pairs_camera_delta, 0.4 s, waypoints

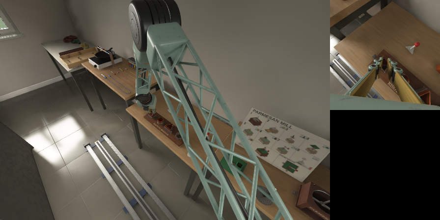R -109 7 1140, 8 34 94, 98 13 -13, 17. Base. Head 14 45. Camera 889, 0 -71 -70

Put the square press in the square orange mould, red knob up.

position x=+0 y=+1 z=+1 rotation rx=+0.0 ry=+0.0 rz=+0.1 grip=+16 | base forward=+0 left=+0 turn_left=+0.0
